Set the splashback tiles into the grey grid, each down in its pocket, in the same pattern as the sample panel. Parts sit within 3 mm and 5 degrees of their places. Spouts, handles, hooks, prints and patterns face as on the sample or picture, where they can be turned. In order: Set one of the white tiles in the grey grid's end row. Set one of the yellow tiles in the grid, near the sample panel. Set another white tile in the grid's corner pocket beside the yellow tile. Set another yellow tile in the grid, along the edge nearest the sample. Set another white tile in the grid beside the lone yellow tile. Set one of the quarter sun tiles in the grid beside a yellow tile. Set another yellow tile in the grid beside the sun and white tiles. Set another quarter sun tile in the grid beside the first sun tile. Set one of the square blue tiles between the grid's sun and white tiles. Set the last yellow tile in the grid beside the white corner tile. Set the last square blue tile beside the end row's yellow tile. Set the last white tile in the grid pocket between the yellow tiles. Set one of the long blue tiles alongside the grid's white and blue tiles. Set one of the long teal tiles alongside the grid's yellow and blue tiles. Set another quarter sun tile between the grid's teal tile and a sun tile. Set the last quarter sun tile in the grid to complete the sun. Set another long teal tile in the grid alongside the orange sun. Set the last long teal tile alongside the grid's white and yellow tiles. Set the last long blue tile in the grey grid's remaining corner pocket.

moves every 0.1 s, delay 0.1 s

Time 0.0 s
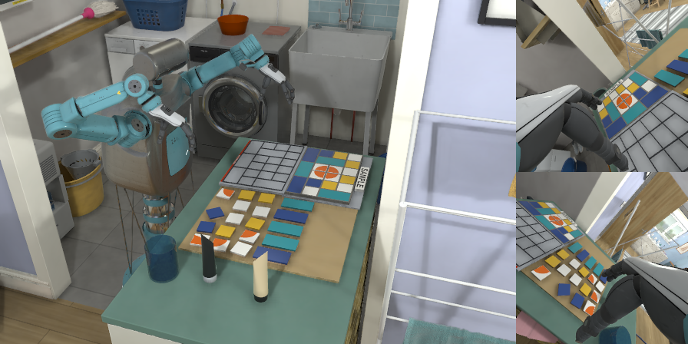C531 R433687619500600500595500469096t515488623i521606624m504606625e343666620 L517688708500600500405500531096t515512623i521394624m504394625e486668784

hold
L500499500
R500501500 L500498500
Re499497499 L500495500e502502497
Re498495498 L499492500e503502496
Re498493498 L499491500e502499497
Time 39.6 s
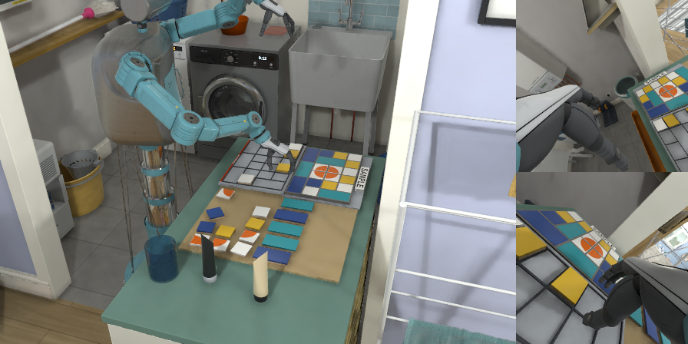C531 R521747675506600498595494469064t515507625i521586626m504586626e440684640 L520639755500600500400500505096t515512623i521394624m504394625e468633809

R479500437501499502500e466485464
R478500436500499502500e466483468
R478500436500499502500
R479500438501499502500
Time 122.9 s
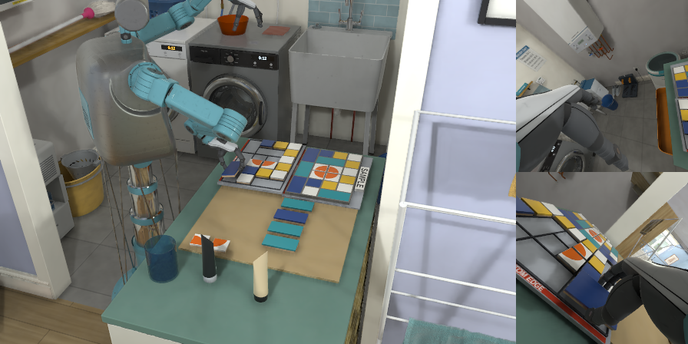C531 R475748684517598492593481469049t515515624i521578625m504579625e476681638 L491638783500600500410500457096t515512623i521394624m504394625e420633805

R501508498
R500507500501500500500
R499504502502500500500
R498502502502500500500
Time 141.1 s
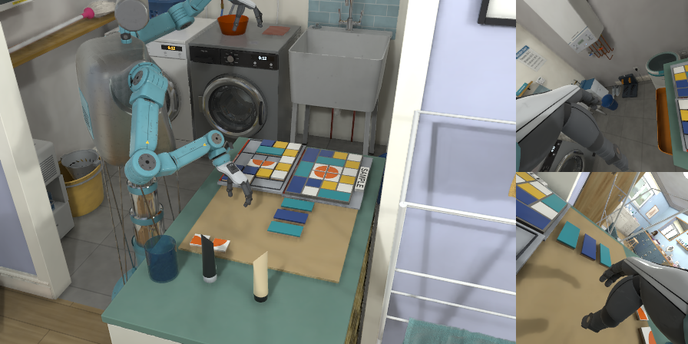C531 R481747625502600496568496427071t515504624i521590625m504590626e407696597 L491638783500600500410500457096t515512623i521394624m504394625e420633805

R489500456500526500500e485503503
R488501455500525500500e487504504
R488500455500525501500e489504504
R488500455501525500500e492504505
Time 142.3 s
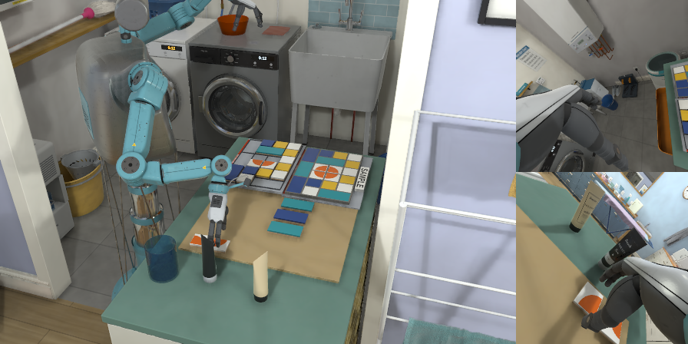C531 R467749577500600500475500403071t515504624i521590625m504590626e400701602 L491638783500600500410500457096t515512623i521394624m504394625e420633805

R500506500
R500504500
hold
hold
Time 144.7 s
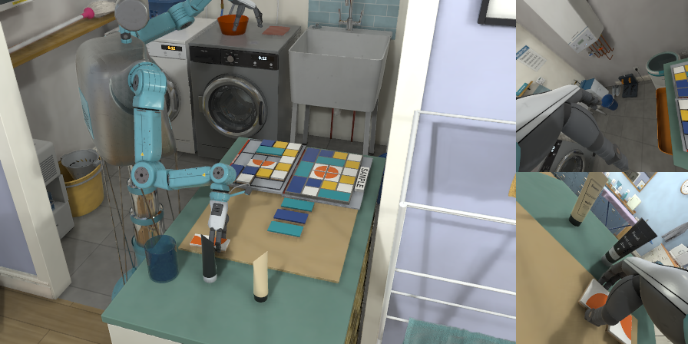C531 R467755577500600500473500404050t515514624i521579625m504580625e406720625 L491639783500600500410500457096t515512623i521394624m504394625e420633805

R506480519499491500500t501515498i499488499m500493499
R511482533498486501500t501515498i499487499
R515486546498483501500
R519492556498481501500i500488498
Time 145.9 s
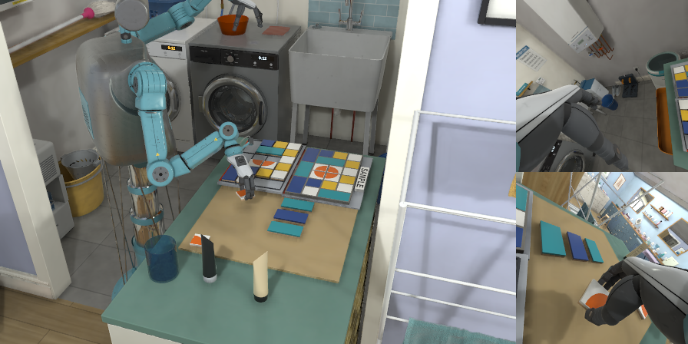C531 R489746638502600491542491410049t515515624i521578625m504578625e412725639 L491639783500600500410500457096t515512623i521394624m504394625e420633805

R521500563499481499500
R521500563499481499500
R521500563499481499500e524498520
R521500563498480499500e526497519
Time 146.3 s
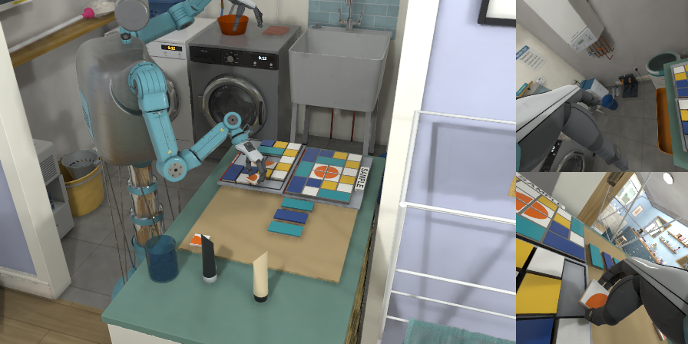C531 R498746664506599489564488425049t515515624i521578625m504578625e421726648 L491638783500600500410500457096t515512623i521394624m504394625e420633805

R521500562498480498500e524496522
R520500563499481498500e521496527
R520499562500481498500e520494528
R518500557500481499500e518493525
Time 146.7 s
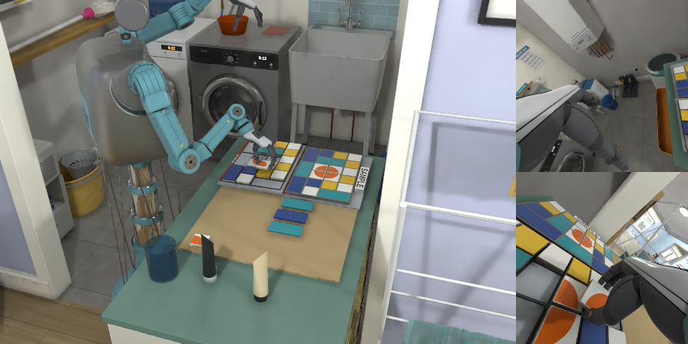C531 R508745690511599488582484446049t515515624i521578625m504578625e432724657 L491639783500600500410500457096t515512623i521394624m504394625e420633805

R516500548499483499500e515493520
R512500536500486499500e512494512
R508501524501490499500e511495503
R504503511501494499500e509497496
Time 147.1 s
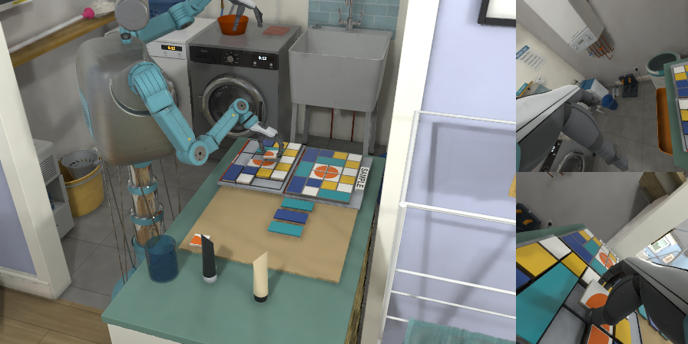C531 R514745708515598489592482466049t515515624i521578625m504578625e439722666 L491639783500600500410500457096t515512623i521394624m504394625e420633805

R501505503e506498493
R500504500e505498494
R500503500e505498495
Re503499497
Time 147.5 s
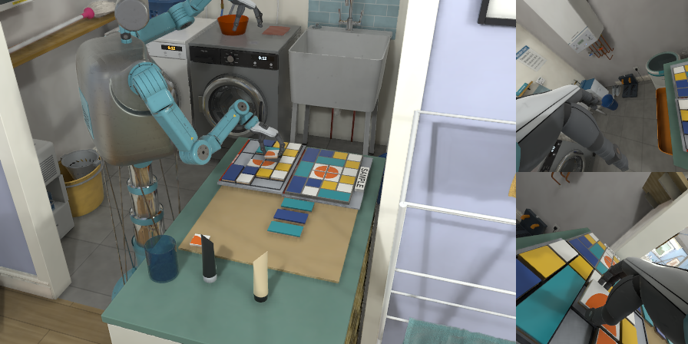C531 R515747710516598490593481469049t515515624i521578625m504578625e442720664 L491638783500600500410500457096t515512623i521394624m504394625e420633805

hold
hold
R501504499
R502508498500500501500
R501509499e502499498
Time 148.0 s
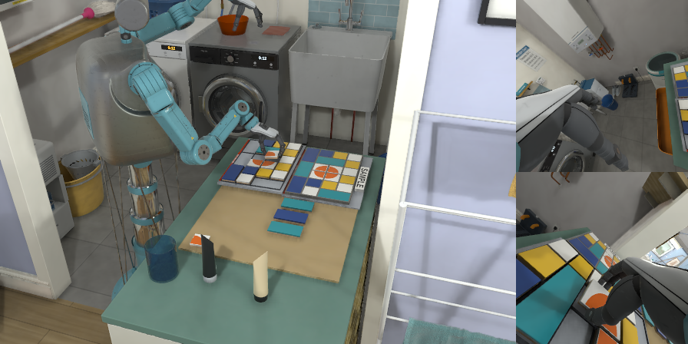C531 R515748710516598490593481469049t515515624i521578625m504578625e442720663 L491638783500600500410500457096t515512623i521394624m504394625e420633805

R500506500e504498496
R499504501502500499500
R498503501504500499500
hold
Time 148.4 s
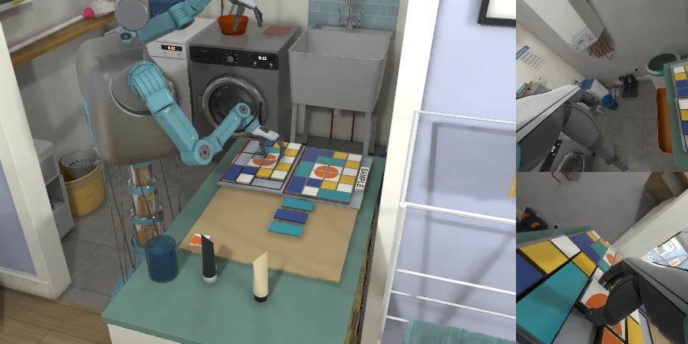C531 R515751710516598490593482469049t515515624i521578625m504578625e443720662 L491639783500600500410500457096t515512623i521394624m504394625e420633805

R499500500502500499500
Rt500516497m501495499
R500499500500500500500
hold
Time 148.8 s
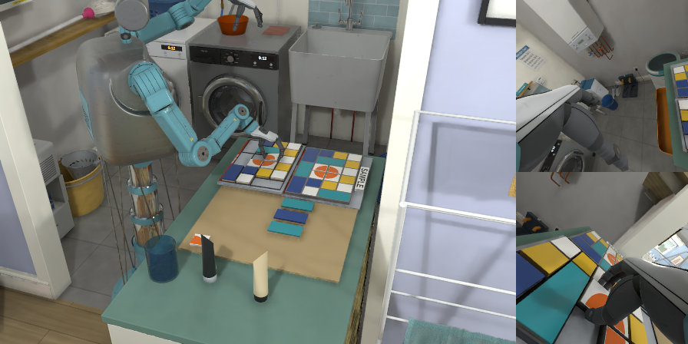C531 R515751710517598495593482468049t515514624i521578625m504578625e442720661 L491639783500600500410500457096t515512623i521394624m504394625e420633805

hold
R500500500
hold
hold
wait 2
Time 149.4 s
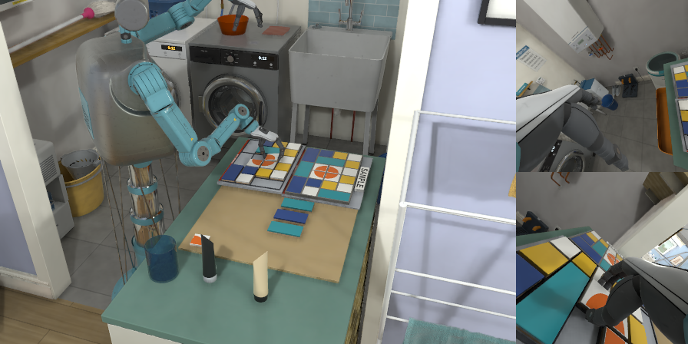C531 R515751710517598494593482468049t514514624i522577625m505579625e442720661 L491639783500600500410500457096t515512623i521394624m504394625e420633805

hold
Rt502517498
hold
R500500500t502513499i499492499m500496500
Rt500504500i500497500m500499500
R501500500t500499500i500501500m500501500
R501500500500500501500t500499500i500501500
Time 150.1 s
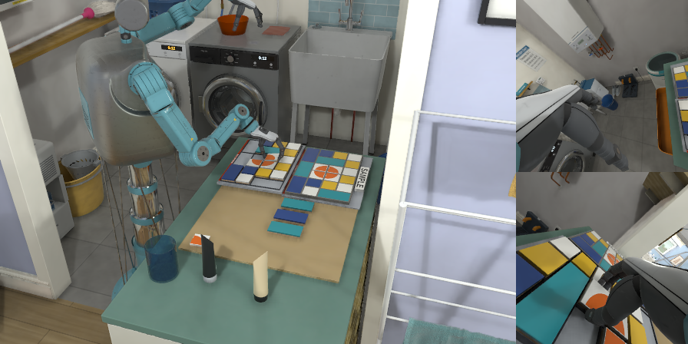C531 R515751710517598494593482468050t515514624i521578625m504579626e442720661 L491639783500600500410500457096t515512623i521394624m504394625e420633805

Rt500498500i500502500m500502500
R500499500t500498500i500502500m500503500
R500497500500500501500t500495500i500507500m500507500
R500491500t500492500i500511500m500510500
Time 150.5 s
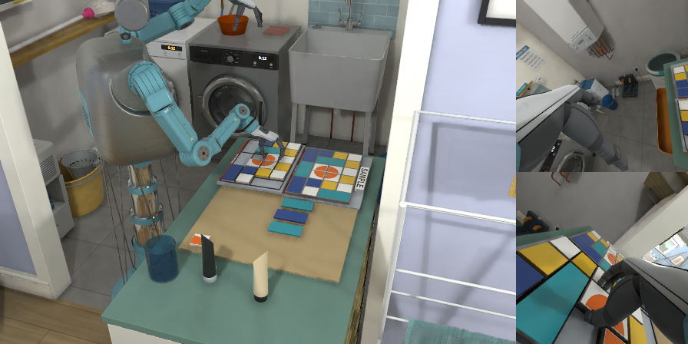C531 R515751710516599494593483468054t514511624i522580625m504581625e442720661 L491639783500600500410500457096t515512623i521394624m504394625e420633805

R500487498i500508500
R496490491501504500500t501496500m500504500
R491496482501509501500
R485500469500514501500
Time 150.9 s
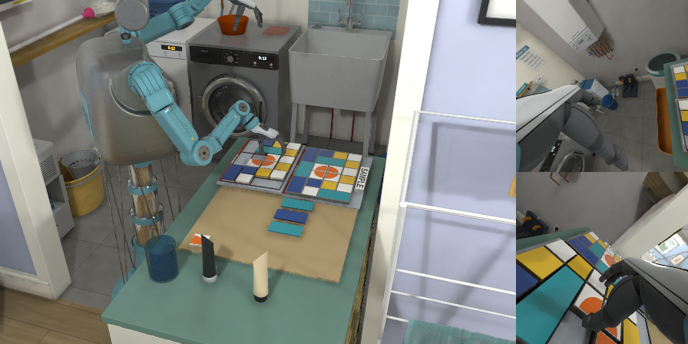C531 R514747709515599495593484466071t514504624i522589626m504590625e443720661 L491639783500600500410500457096t515512623i521394624m504394625e420633805

R480501457500517502500
R475501447501519502500e481507473
R472500442501519502500e476506470
R471500440501519502500e463509480
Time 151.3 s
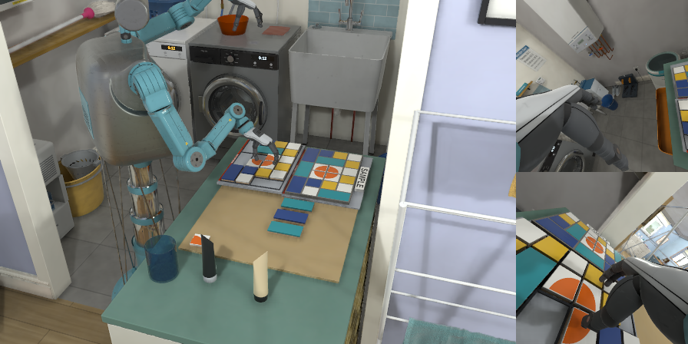C531 R506747693512599493583487446071t515504624i522589626m504590626e436723654 L491639783500600500410500457096t515512623i521394624m504394625e420633805

R471500440501519502500e456510489
R470501439501520502500
R470501438500520502500e469499473
R471500438500519501500e473495469
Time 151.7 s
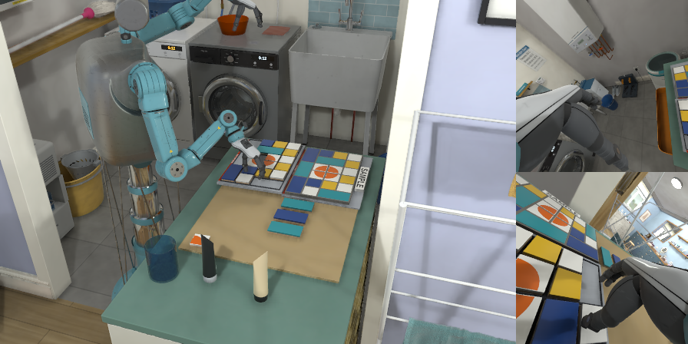C531 R495747671508599493568490428071t515504624i522589626m504590626e420726646 L491639783500600500410500457096t515512623i521394624m504394625e420633805

R472500439501519501500e471494472
R471500439501519501500e469493477
R471500440501519501500e468492481
R471500440501519501500e469491484
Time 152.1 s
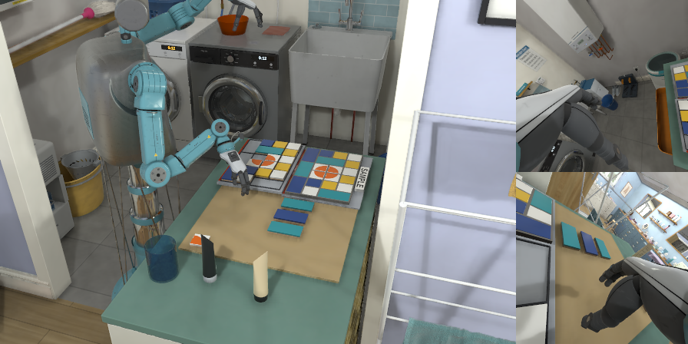C531 R481747643504600494543493410071t515504624i522589626m504590626e407724634 L491639783500600500410500457096t515512623i521394624m504394625e420633805

R471500439502519501500e471491487
R471501439502519501500e473491490
R471501440501519501500e476491492
R471500440501519501500e480491493
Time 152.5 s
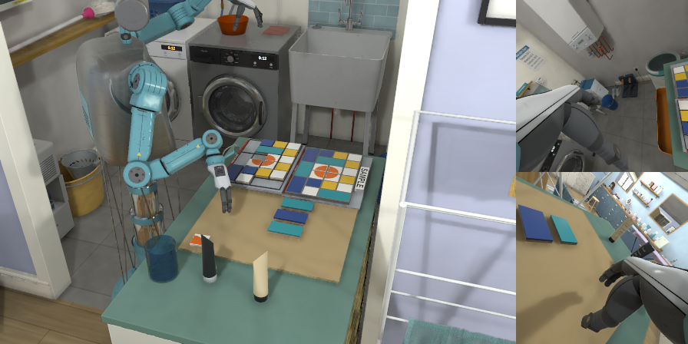C531 R470747621502600496521496402071t515504624i522589626m504590626e394720629 L491639783500600500410500457096t515512623i521394624m504394625e420633805

R471500440501519500500e484492494
R473500445501519500500e489494495
R477500453501517500500e495496495
R483505465501514500500e499498497
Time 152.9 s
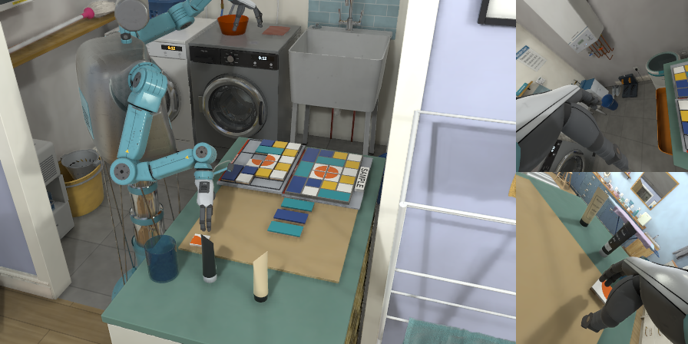C531 R457747596500600499493499400071t515504624i522589626m504590626e387717627 L491639783500600500410500457096t515512623i521394624m504394625e420633805

R489510477500510500500
R495510489500505500500
R499508496
R500506500
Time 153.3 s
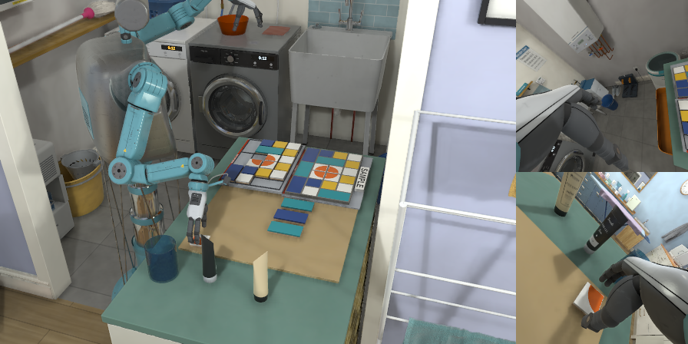C531 R450750583500600501475501403071t515504624i522589626m504590626e387716626 L491639783500600500410500457096t515512623i521394624m504394625e420633805

R500505501
hold
hold
hold
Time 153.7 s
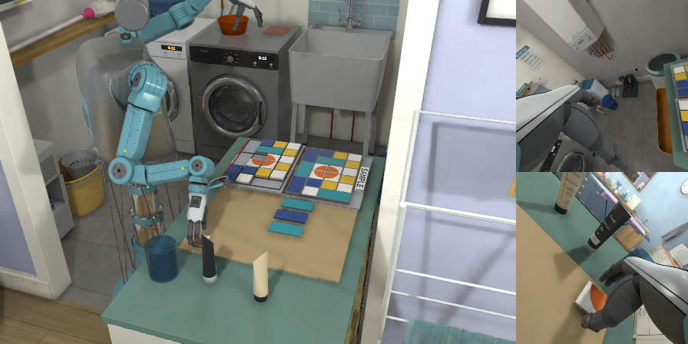C531 R450752583500600500475501403071t515504624i522589626m504590626e387717627 L491639783500600500410500457096t515512623i521394624m504394625e420633805

R500508500500501500500t500506500i500495500m500494500
R501515500t500511500i500489500m500489500
R501512500t500512500i500488500m500488500
Rt500511500i500489500m500489500
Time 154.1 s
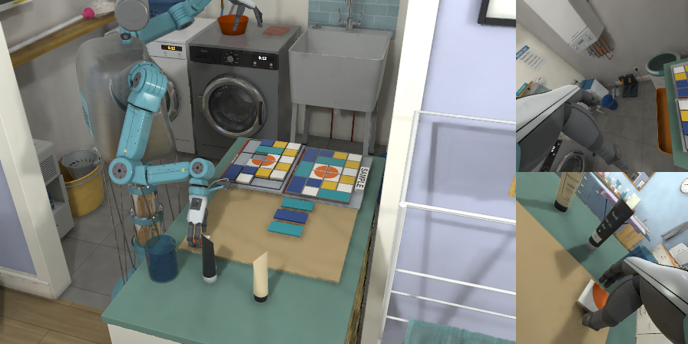C531 R450754583500600501474501403065t515507624i522587626m504587626e387717628 L491638783500600500410500457096t515512623i521394624m504394625e420633805

Rt500502500i499499500m500499500
R500499500t500508499i499497499m500499499
R500493500t501515498i499494499m500498499
R500486501499499500500t501515498i500492499m500496499
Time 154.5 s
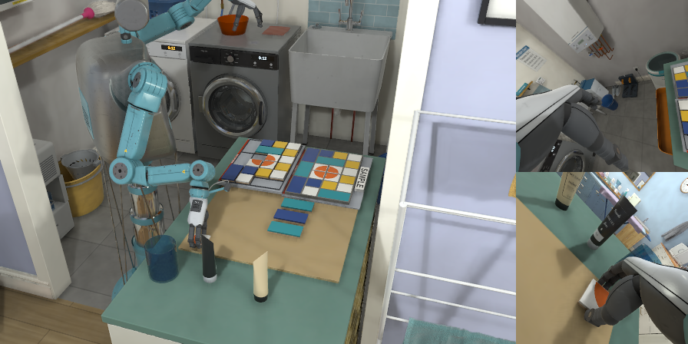C531 R451756583500600500474500403051t515514625i521579626m504579626e387717628 L491639783500600500410500457096t515512623i521394624m504394625e420633805

R503481509499496500500t501516498i500489499m500492499
R507480519499491501500i500488499
R512482533499486501500e498497497
R516486545498483501500e499499498
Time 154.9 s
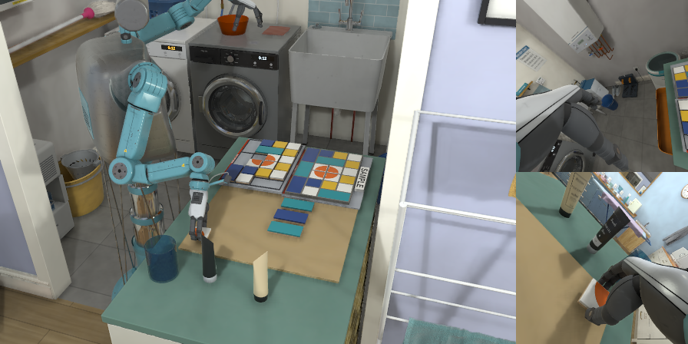C531 R452749587500600499480499402049t515515624i521578625m504579626e387717627 L491638783500600500410500457096t515512623i521394624m504394625e420633805

R519492554498482501500e504502502
R522497560498481501500e510506505
R523500563498481500500e515508507
R523501563498481500500e519509508
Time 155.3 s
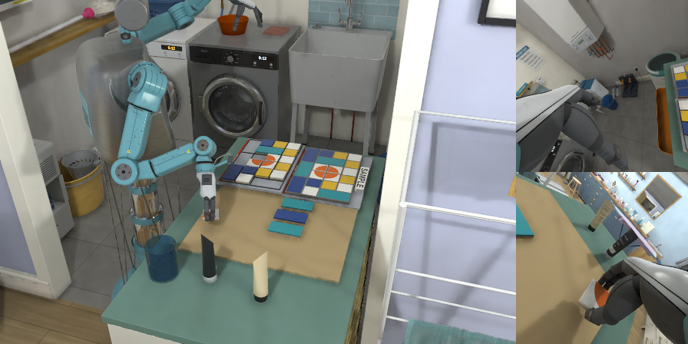C531 R460745608499600496506496400049t515515625i521578626m504578626e388717628 L491638783500600500410500457096t515512623i521394624m504394625e420633805

R522500563498481500500e522512515
R522500563498481500500e522515525
R523500563499481500500e523514527
R523500563499481500500e526510523
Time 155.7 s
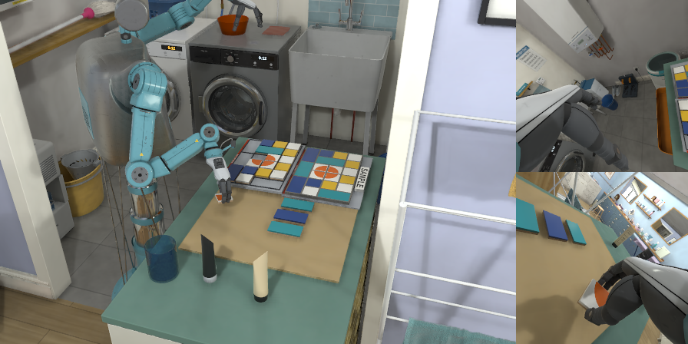C531 R470746634501600491533492406049t515515625i521578626m504578626e397722634 L491639783500600500410500457096t515512623i521394624m504394625e420633805

R522500562499481499500e528508521
R522500562498481499500e528507523
R522500562498481499500e528505525
R522500563499480499500e527503527
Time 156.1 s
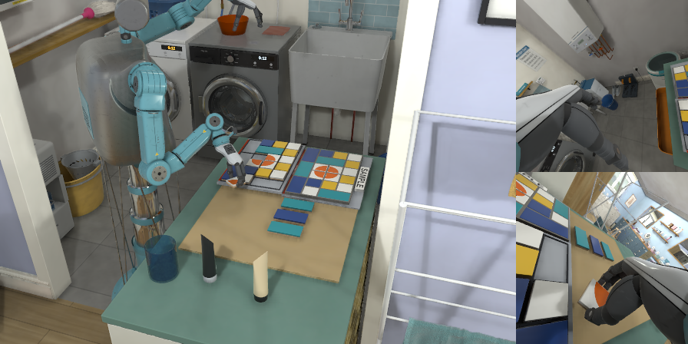C531 R480746659504599489557489418049t515515625i521578626m504578626e409726643 L491639783500600500410500457096t515512623i521394624m504394625e420633805

R522500563499480499500e526502528
R522500563499481499500e525500530
R522500562499481498500e529497526
R522500561500481498500e528495525
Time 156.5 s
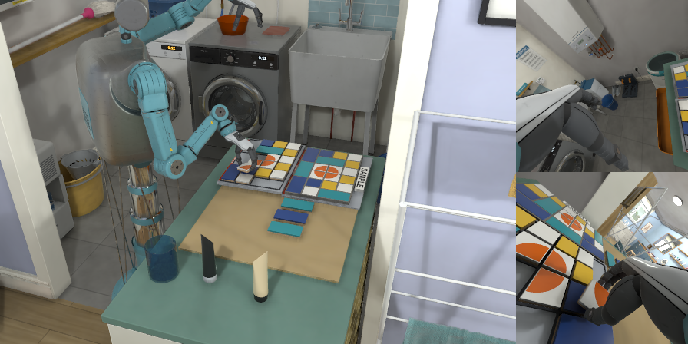C531 R490745685509599487577485438049t515515625i521578626m504578626e420727655 L491639783500600500410500457096t515512623i521394624m504394625e420633805

R520501555500482499500e523494523
R517501549500483499500
R512501536500486499500t500517497i500490498m500494498
R508501523500490499500
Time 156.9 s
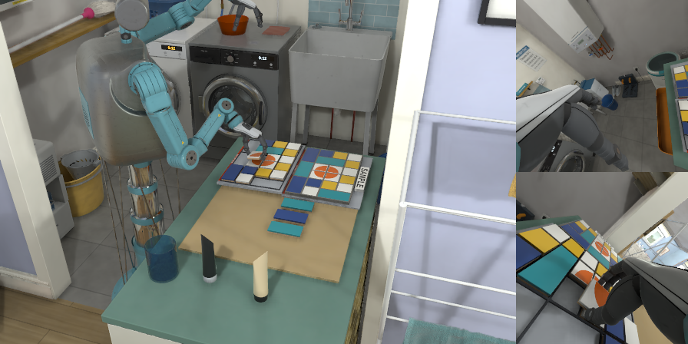C531 R499745708514598488590482460049t515515625i521578626m504578626e431724665 L491638783500600500410500457096t515512623i521394624m504394625e420633805

R504503511500494499500
R501505504
R500506500501500500500
R500504499
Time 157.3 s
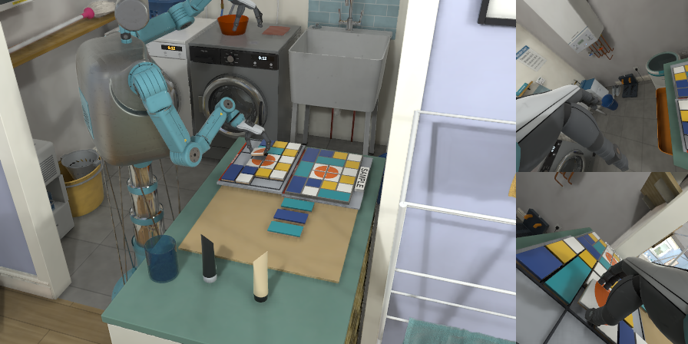C531 R501747715517598489593481469049t515515624i521578625m504578625e432724667 L491639783500600500410500457096t515512623i521394624m504394625e420633805

R500502500
hold
hold
hold
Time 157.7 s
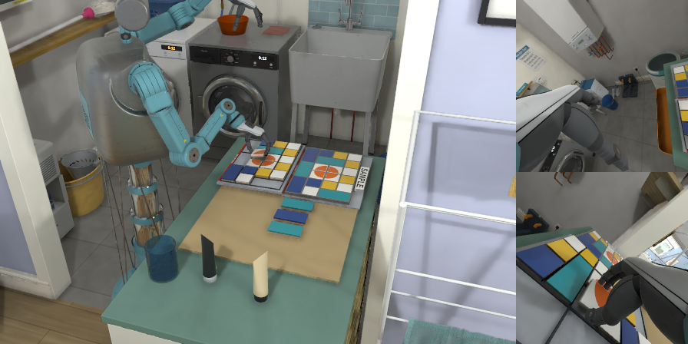C531 R501748715517598490593481468049t515515624i521578625m504578625e432724667 L491639783500600500410500457096t515512623i521394624m504394625e420633805

R500504499
R500507499
R500508500
R499507501
R498505501503500499500
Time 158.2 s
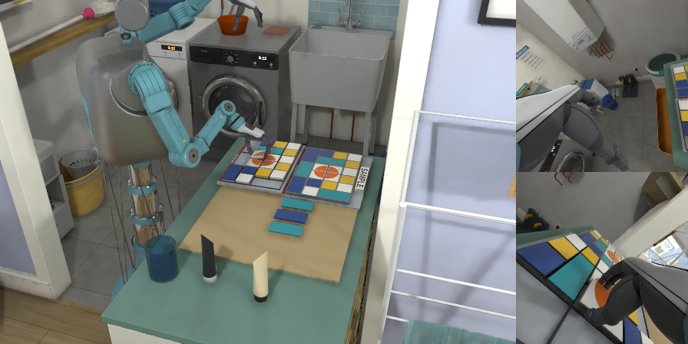C531 R501750715517598490593481468049t515515624i521578625m504578625e432724667 L491639783500600500410500457096t515512623i521394624m504394625e420633805

R498503501505499499500
hold
R499501500
hold
